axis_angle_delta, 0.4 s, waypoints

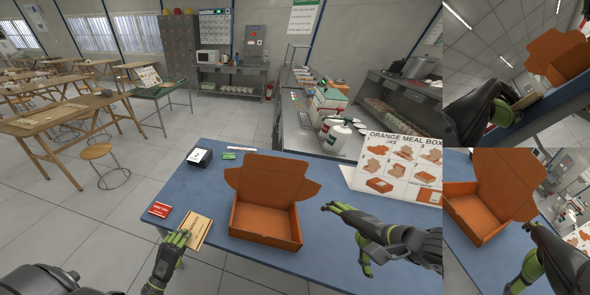R 376 -255 158, -1 0 -100, 94 34 0, 96, tips 15 -36 106, 21 130 107, 4 130 108, -13 131 104, -31 125 83. L 292 215 15, 91 -10 -41, -41 4 -91, 12, tips 16 -34 123, 21 -61 125, 4 -61 125, -12 -60 122, -27 -58 109. Base. Camera 103 24 626, 76 23 -61, 29 -96 0

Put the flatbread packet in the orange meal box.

right position: 0.0 0.0 0.0; thumb: 0.0 0.0 0.1; index: 0.0 -0.1 0.0; middle: 0.0 0.0 0.0; ring: 0.0 0.0 0.0; little: 0.0 0.0 0.0
left position: 1.0 0.0 4.6; rotation: 0.10 0.99 -0.08 11.9; gripper: 0.0; thumb: 0.2 -1.9 -0.8; index: -0.1 1.3 -0.5; middle: -0.1 0.6 -0.3; ring: 0.1 0.5 -0.2; little: 0.0 0.0 0.0
base: 0.0 0.0 0.0
